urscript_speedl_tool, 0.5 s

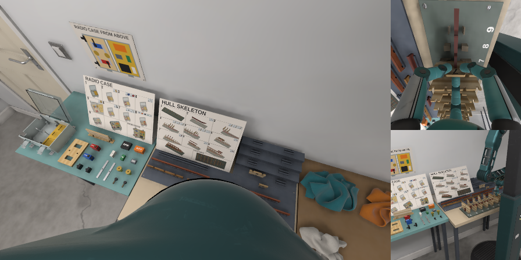R 167 838 19, -9 100 3, -74 -5 -67, 21, tips 0 -19 152, 16 9 153, -16 9 152. Base. Camera 1716, 0 85 53, 100 0 0

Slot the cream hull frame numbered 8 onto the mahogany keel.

speedl(in_tool([-0.031, -0.060, -0.069, 0.06, 0.00, -0.82]), a=5)
rq_move(211)
set_thumb([0.000, -0.006, 0.000])
set_index([0.004, 0.003, 0.000])
set_middle([-0.005, 0.002, 0.000])
set_base([0.000, 0.000, 0.000])
